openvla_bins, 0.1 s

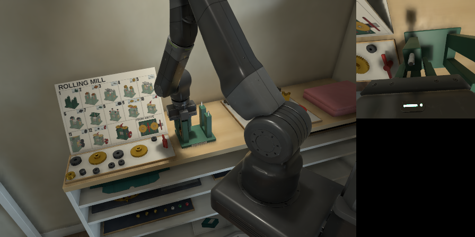R 22 47 959, 9 83 55, 96 -22 16, 38. Camera 629, -9 -83 -55

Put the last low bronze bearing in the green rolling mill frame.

127 120 123 128 128 128 88
